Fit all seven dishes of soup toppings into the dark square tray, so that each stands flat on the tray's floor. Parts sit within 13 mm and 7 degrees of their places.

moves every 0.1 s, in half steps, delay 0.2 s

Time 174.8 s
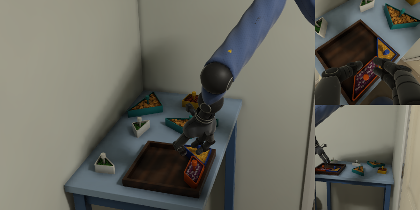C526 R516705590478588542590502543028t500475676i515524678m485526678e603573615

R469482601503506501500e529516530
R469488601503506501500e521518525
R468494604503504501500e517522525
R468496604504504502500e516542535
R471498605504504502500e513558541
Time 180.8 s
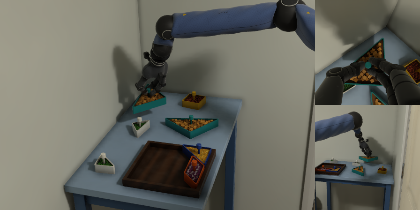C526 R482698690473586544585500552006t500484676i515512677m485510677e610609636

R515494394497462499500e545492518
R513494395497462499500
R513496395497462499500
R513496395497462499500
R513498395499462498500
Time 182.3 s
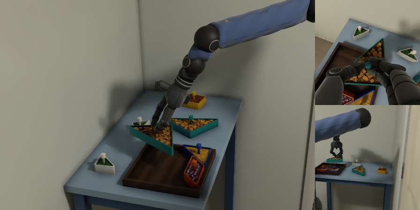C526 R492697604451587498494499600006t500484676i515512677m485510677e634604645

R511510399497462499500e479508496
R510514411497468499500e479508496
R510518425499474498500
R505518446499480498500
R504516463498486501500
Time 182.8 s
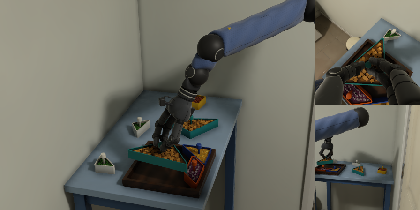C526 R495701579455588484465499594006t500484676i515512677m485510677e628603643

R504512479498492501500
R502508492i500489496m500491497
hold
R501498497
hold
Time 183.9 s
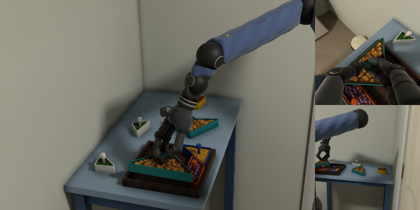C526 R495705574457588480457500590006t500483676i515512678m485510678e626605643

R501508497
R503512498
R504518495
R503524494
R505522493
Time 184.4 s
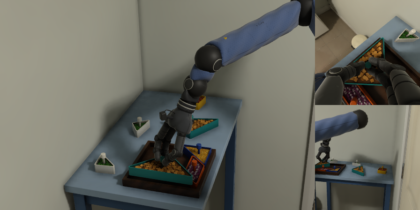C526 R496710574458588479456500590006t500483676i515512678m485510678e625607643

R505516493
R505510493
R503506494
R502502496
hold
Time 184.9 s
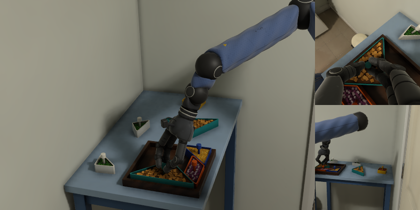C526 R496715573458588479456500590006t500483676i515512678m485510678e624610643

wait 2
R501498497t500506498i500494498m500496499
Rt500501500i500499500m500499500
R501498497t500499500i500501500m500501500
Rt500497500i500503500m500503500
Rt500496499i500504499m500504499
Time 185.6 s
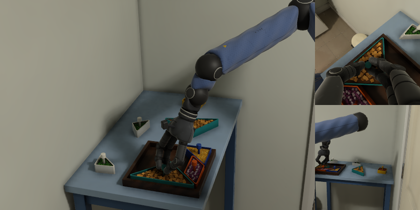C526 R496716573458588479456500590007t500482677i515513678m485511678e623610643

Rt500493500i500508500m500511500
R501494497t500497500i500505500m500508500
R502476499t500495500i500508500m500510500e502488496
R500456504500502500500t500498500i500505500m500505500
R495442526500510500500
R486440552500520500500
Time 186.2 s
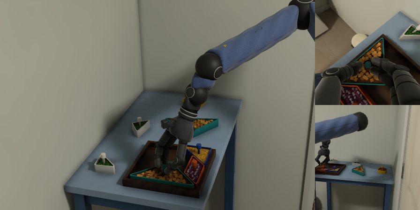C526 R496714573458588479456500590022t500476676i515521678m485521678e624609643

R481454578500528500500
R475472596501534502500e516496504
R473488604501536502500e512502505
R473494604501538502500e504506502
R474498606501540502500
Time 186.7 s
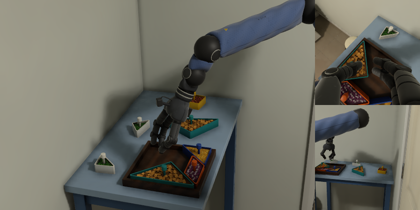C526 R491702592454588489478501598028t500474676i515524678m485524678e630604644

R474498606503540501500
R473498604503538501500
R472498602503538501500
R472500607504540502500e475506494
R471500605504540502500e472504491
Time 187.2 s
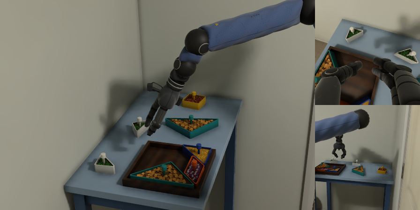C526 R484701619452588504510501600028t500474676i515524678m485524678e629606644

R473504604504538502500e464512491
R472508602503538501500e458514487
R476512590503534501500
R479510575504528502500
R486512555504522502500
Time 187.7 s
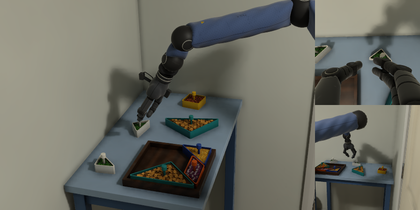C526 R477703648456587521544501590028t500474676i515524678m485524678e621607642

R491512536503514501500
R494510517503508501500
R497506506
R501502502
hold
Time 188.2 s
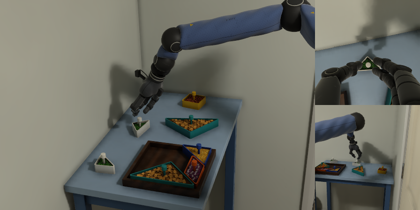C526 R473707663459587529559500581028t500474676i515524678m485524678e615610640

hold
hold
R501506497
R501516497t500504499i500497499m500497499
R499524498t500504500i500495500m500496500
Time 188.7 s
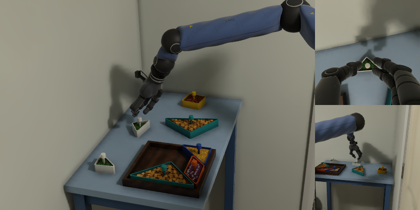C526 R472708663459586530559500581028t500474676i515524678m485524678e614611640

R499528498i500496500
R501528497t500503501i500497501m500497501
R503526498t500504501i500496501m500496501
R503516498t500504500i500495500m500496500
R501508497t500505500i500494500m500495500
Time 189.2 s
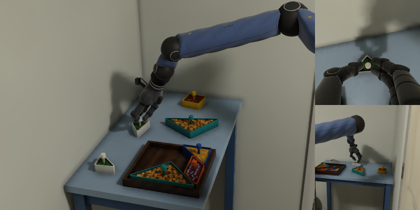C526 R472716663460587530559500581018t500480677i515520678m485519678e613615640

Rt500501500i500494500m500495500
Ri500495500m500495500
Ri500494500m500495500
Ri500500499m500495500
Rm500495500
Rm500495500
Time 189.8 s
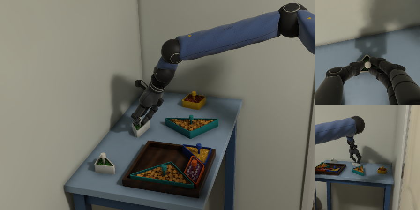C526 R472717664460586530559500581010t500481677i515512679m485513678e613616640

Rt500505498i500495499m500499499
Rt500509497i500491498m500496498
Rt500513495i500489497m500493497
Rm500492497
R502498496
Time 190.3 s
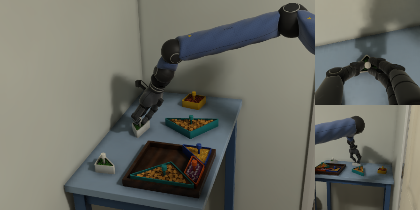C526 R472717663460586530559500581007t500483677i515511678m485512677e613616640

R506482490
R511464480500500500500i500491496
R523448456500498500500e516470500
R534444431499496498500t500508497i500493497m500495498e525472504
R543452415499496498500e529478506
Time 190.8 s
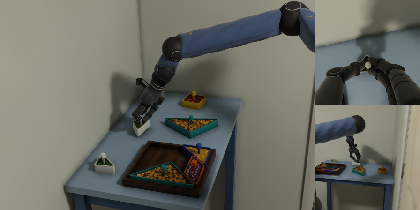C526 R475712659459587529559500581006t500483676i515511678m485511677e616612640

R550464406499494498500t500510496i500492497m500494498e529480506
R552476403499494498500t500511495i500491496m500493497
R551482401499494498500
R552490398498494497500
R553494397498494497500t500511496
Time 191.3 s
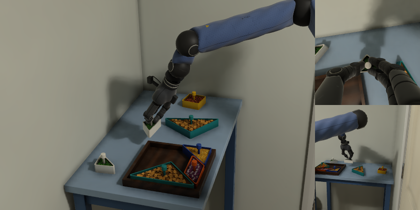C526 R487704635458587527554500584006t500483676i515511678m485511677e625606642

R553496397498494497500e510490501
R553496397498492497500e506488499
R553498397e501488497
R551500401499494498500e495492496
R544502412499494498500e493494495
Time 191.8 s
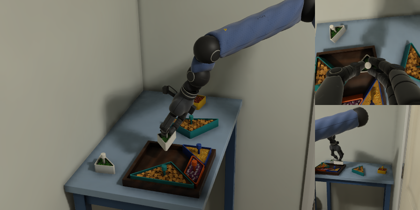C526 R502704608458587524550500587006t500483676i515511678m485511677e627602642

R537502425498494497500e490496494
R530502443e491498496
R521502460499498498500e495500499
R513504474
R507502484
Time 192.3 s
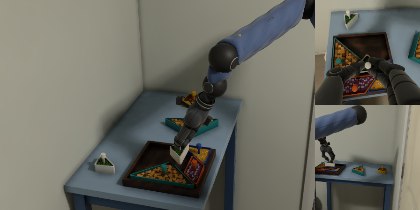C526 R511705592458588522546500589006t500483676i515511678m485511677e625600641

hold
R502498496
hold
hold
R501496497
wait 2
R501500497498498501500
R501502497498496501500
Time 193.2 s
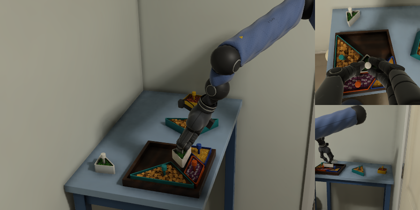C526 R512706589458588522546500589006t500483676i515511678m485511677e624600640

R501504497498496501500
R500504496
R500508496i500490496m500493498
R501512497
R501518497
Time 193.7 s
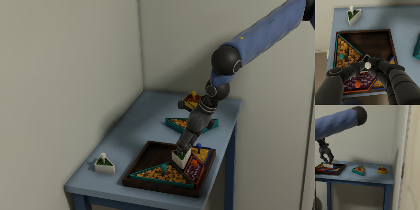C526 R512707589457588520544501590006t500483676i515511678m485511677e625602641

R501524495
R503524489
R501518486
R500510488
R500508493
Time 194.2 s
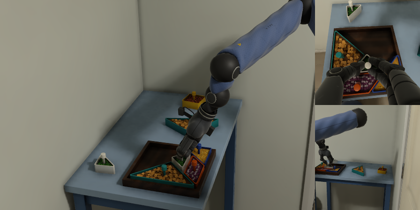C526 R512714588457588520544501590006t500483676i515511678m485511678e622605641

hold
hold
hold
R501498497t500505498i500495498m500497499
Rt500501500i500499500m500499500
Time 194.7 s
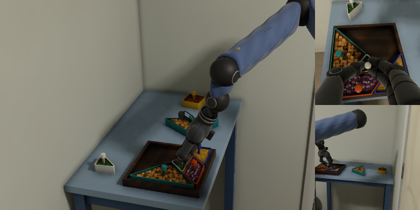C526 R511716587457588520544501590006t500483676i515511678m485511678e622606641

Rt500498500i500502500m500502500
R502498496t500497500i500503500m500503500
Rt500496500i500504500m500504500
R501498497t500493500i500510500m500510500
Rt500496500i500511500m500512501
Ri500508500m500512501
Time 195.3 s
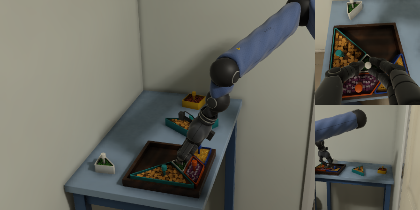C526 R512716587457588520544501590012t500480677i515514678m485513677e622606641

R502488499t500498500i500505500m500511501e508496502
R503470505500502500500m500509501e515488503
R505454520500508500500i500501500m500503500e524482505
R508444542501516502500m500498500e532482507
R510448566501522502500m500496500e537486508
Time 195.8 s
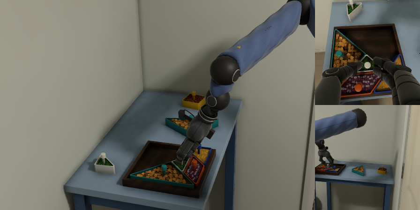C526 R512712588458588520545502589030t500474677i515525678m485529678e624603641

R514460584502528499500e539492512
R518474594502532499500m500498500e531498510
R515484598503534501500e527504510
R516492599503534501500e521508509
R518498598504534500500e517510509
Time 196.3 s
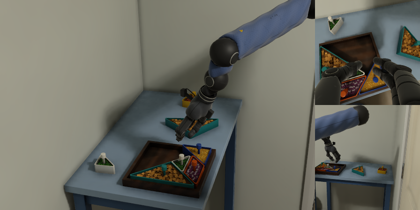C526 R515702610463588530565502576029t500474677i515525678m485525678e633600644

R518498598504534500500e511512507
R518500598504534500500e508512507
R516504599504534500500e503512505
R516506599504534500500e499510503
R515508593502532499500e492490493
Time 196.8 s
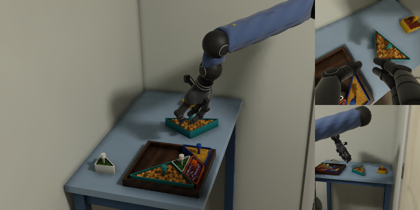C526 R520702638474587541585501552029t500474677i515525678m485525678e637602645

R514510580502528499500e488484491
R510510561504522500500
R508512542504516500500
R506512526503510501500
R503508512
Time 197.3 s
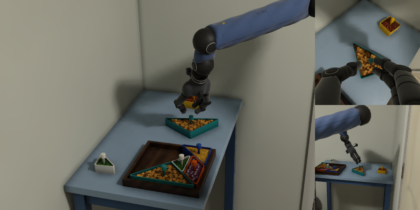C526 R523706660486587547596500529029t500474677i515525678m485525678e636601644

R502504503
hold
hold
R501496495500502500500
hold
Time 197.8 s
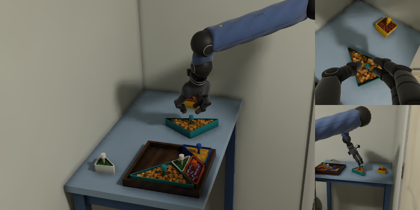C526 R524708663487587548596500527029t500474677i515525678m485525678e635602645

R501496497
hold
hold
R501506497t500503500i500497500m500497500
R502516499t500504499i500497499m500497499
R502524499t500504500i500497500m500497500
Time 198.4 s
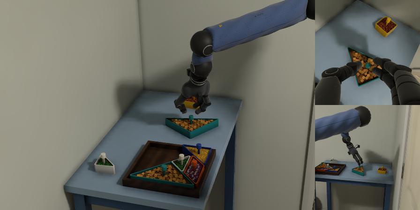C526 R524708663487587548597500526028t500474677i515525678m485524678e635602645

R499526498t500505500i500495500m500495500
R501526497t500504500
R501524497t500505500i500495500m500495500
R503516498t500505500i500495500m500495500e494510501
R501508497t500505500i500495500m500495500e496504500
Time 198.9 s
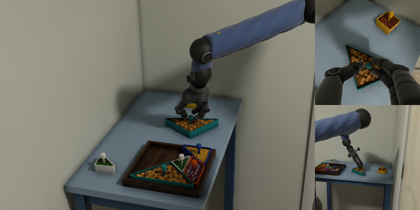C526 R523715663487587548597500526017t500480677i515519678m485519678e634605645

Rt500499500i500495500m500495500
Rt500501500i500499500m500499500
Rt500507497i500496498m500496498
Rt500513495i500493497m500494497
Rt500516493i500490496m500491496
Rt500513494i500491496m500492497
Rt500510496i500493497m500493498
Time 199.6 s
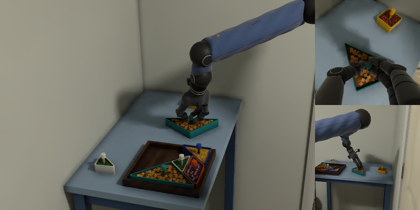C526 R523718663487587548597500526007t500485676i515514678m485514677e633606645

Rt500509497i500494498m500494499
hold
Rm500495498
R501494497t500509496
R499480494500496500500i500493497
R494460485500492500500m500494498
R486446469500484500500t500510496i500492497m500492498
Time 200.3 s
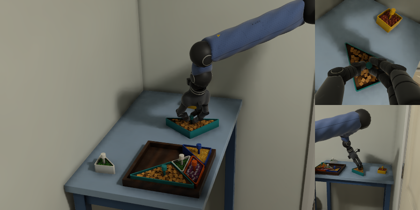C526 R523717663487587548597500526006t500486676i515514678m485514677e634605645

R477442453500476500500t500511495i500491497m500491497
R471452445500468500500t500513494i500490496m500490496
R466464441500464500500e505488497
R466474441500464500500i500490496m500489496e503492498
R466480439498464501500e502498499
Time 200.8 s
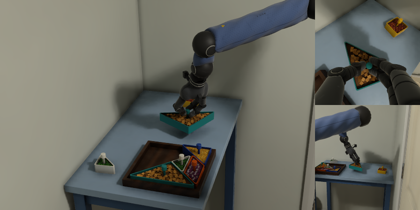C526 R518706654479587545590500543006t500486676i515514678m485514678e636601645

R467488440497464499500
R467494440497464499500
R467496440498464501500
R466496439498464501500
R466494439498464501500e493504500
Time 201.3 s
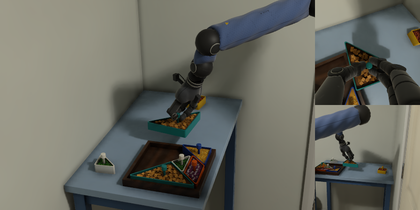C526 R508703637465588534569499572005t500486676i515513678m485514678e635600644

R466494439500464500500e489502497
R466494441500464500500e487506498
R466496441497464499500e487508498
R466496441497464499500e486508499
R467496440498464501500e482508497
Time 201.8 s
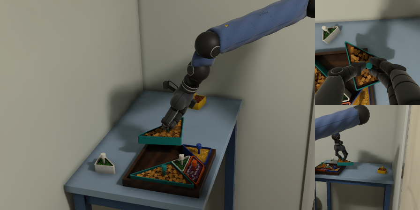C526 R498703620457588521541499591005t500486676i515513678m485514678e632599643

R466498441498464501500
R467500440498464501500
R472500447500468500500
R476498459500474500500
R481498467498482501500
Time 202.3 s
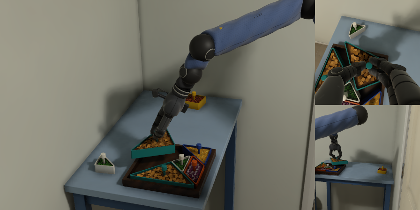C526 R489704606453588506512500599005t500486676i515513678m485514678e627600641

R488500475498486501500
R494500482
R497498490500496500500
R500498496
hold
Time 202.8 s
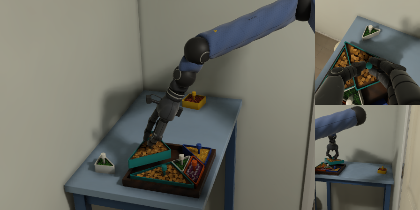C526 R484705598453588498496500600005t500486676i515513678m485514678e622601640

hold
hold
R501498497502496499500
R501500497502494499500
R501502497501494497500
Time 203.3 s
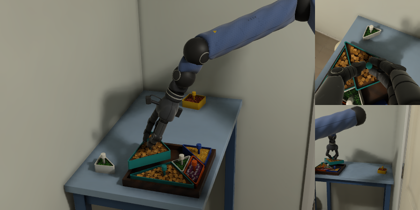C526 R484705598454589498494500600005t500486676i515513678m485514678e622601640

R501504497501496497500
R501510497502498499500e492502498
R502516496
R500520496
R499524494
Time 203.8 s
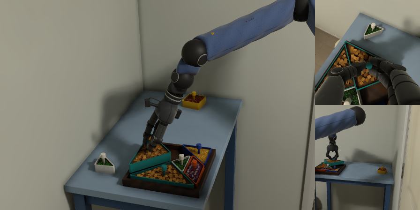C526 R484708598455589497491499600005t500486676i515513678m485514678e620601639

R495524491
R494518490
R495510491
R499506494
hold
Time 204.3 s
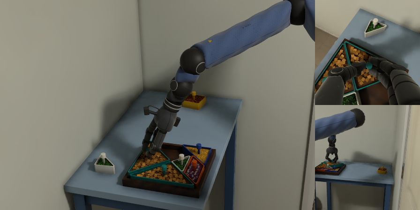C526 R483715596455589497491499600005t500486676i515513678m485514678e617604639

R502498496
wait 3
R501498497t500507497i500495498m500494498
Rt500501500i500499500m500499500
Rt500498500i500502500m500502500
Rt500497500i500503500m500503500
Rt500496500i500504500m500504500
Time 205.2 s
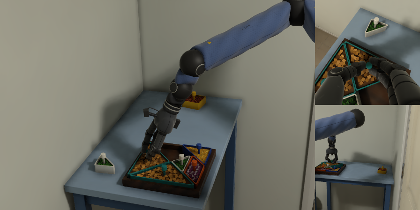C526 R483716596455589497491499600007t500485676i515514678m485514678e617605639

Rt500493500i500507500m500507500
R501496497t500497500i500504500m500506501
R496480498500502500500t500494500i500507500m500511501
R489460497500506500500t500495500i500504500m500509500
R471446498501516502500m500504500
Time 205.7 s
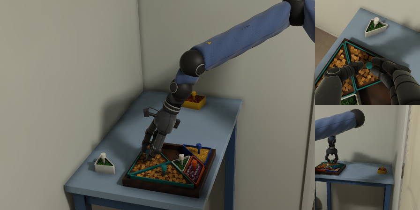C526 R482715596455589497491499600021t500478676i515521678m485522678e617604639

R451444499499524503500m500499500
R435452496499532503500e443478462
R429468497502536503500e429482453
R426482497502538503500e422492450
R426492497502538503500
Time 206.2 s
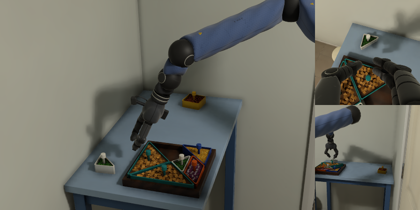C526 R469703596454588507515500599028t500474676i515524678m485525678e606598631

R427498498503536505500
R429504497503536505500
R436510498502534503500
R447512496504528502500
R461516497504520502500
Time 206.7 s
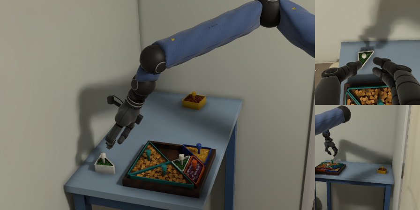C526 R449703597456587522546500589028t500474676i515524678m485525678e585600616

R473514497504514502500
R486512499501508502500
R495508499501504502500
R500502500
R501500497
